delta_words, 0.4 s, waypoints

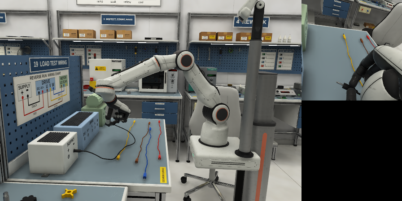R -204 386 1238, -21 96 18, 59 -3 81, 0, tips 24 53 154, 26 77 157, 9 64 88, -15 61 79, -31 60 72. Base. Camera 467, 0 19 98, 100 -2 0

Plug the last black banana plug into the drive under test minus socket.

R left 13 near 117 tipnear 1 ccw 27 open 1t504523487i505478486m500500500r500500500l501499500 B500500500
